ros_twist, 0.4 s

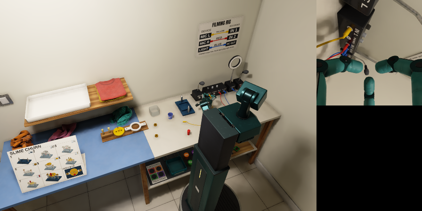R 276 614 923, 71 70 -7, 5 5 100, 24, tips 0 -21 137, 17 10 136, -18 10 136. Base. Camera -690 -606 2196, 27 69 -68, 92 -38 -2

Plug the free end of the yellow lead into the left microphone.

twist: {linear: {x: -0.152, y: -0.067, z: -0.069}, angular: {x: 0.06, y: 1.67, z: -0.40}}
gripper: {position: 0.024}
thumb: {thumb_x: 0.000, thumb_y: 0.000, thumb_z: 0.000}
index: {index_x: 0.000, index_y: 0.000, index_z: 0.000}
middle: {middle_x: 0.000, middle_y: 0.000, middle_z: 0.000}
cmd_vel: {linear: {x: 0.000, y: 0.000}, angular: {z: 0.000}}
